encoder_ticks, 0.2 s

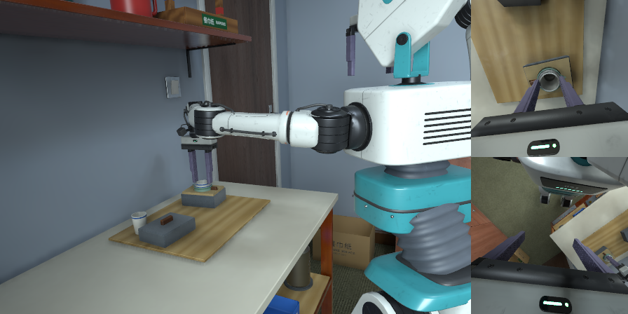R joints 157 15 -105 78 -27 108 -115, 301 -52 1254, 0 0 -100, 0 100 0, 128. L joints 97 55 -96 59 94 -92 -36, 543 483 900, 0 0 -100, 64 76 0, 52. Torso joints 301. Base. Camera -635 627 1246, 95 -22 -22, -24 -97 -7
3835,2218,857,2938,1736,3275,740,128,3154,2673,956,2720,3113,999,1636,52,301,0,0,2048

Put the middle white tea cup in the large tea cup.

3835,2216,857,2932,1736,3279,738,128,3154,2673,948,2721,3117,1006,1637,65,299,0,0,2048
